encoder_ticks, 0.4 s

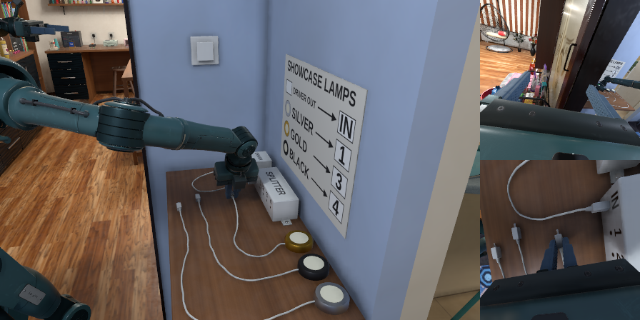R joints 25 87 -46 68 -59 61 -74, 393 -601 891, 30 29 -91, 66 -75 -2, 12. L joints 59 44 -23 101 -76 55 -22, 540 145 1295, 46 -88 -7, -89 -46 1, 110. Torso joints 429. Base. Camera -400 -995 1400, 82 38 -42, 42 -91 0
2336,3040,1519,2820,1382,2744,1209,12,2718,2546,1790,3197,1180,2673,1794,110,429,0,0,2048

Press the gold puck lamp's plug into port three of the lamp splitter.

2273,3168,1478,2967,1405,2536,1547,0,2718,2546,1790,3197,1180,2673,1794,110,429,0,0,2048
